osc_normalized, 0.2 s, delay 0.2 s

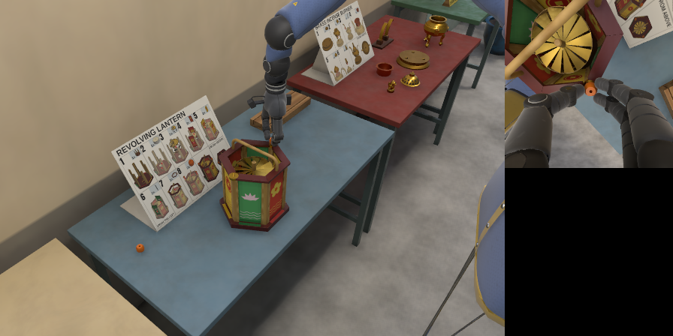R 751 -343 248, 1 0 -100, 58 -81 1, 15, tips 0 -19 175, 15 19 177, -15 19 177. Base. Camera 358 707 1078, 31 -69 -65, -91 -40 0

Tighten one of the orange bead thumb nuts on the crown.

[0.005, -0.006, -0.001, 0.004, 0.002, -0.535, 1.00, 0.000, 0.010, -0.005, 0.000, -0.006, -0.001, 0.000, 0.000, 0.000, 0.000, 0.000, 0.000]
